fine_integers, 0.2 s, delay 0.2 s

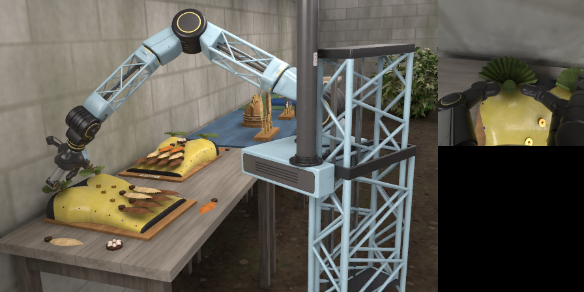R 680 624 925, 55 16 -82, 50 -85 17, 36, tips 0 -31 158, 30 126 156, 0 28 160, -30 125 156. Base. Camera -791 1042 1399, 77 -58 -25, -61 -79 -4
68005,62426,92496,28686,8684,9362,3588,0,-3125,15770,3034,12560,15603,0,2793,16021,-3034,12544,15633,0,0,0

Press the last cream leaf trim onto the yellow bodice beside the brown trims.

67902,62515,93713,28691,8621,9354,3585,0,-3050,15823,3034,12545,15619,0,2891,16014,-3034,12476,15702,-1,0,4
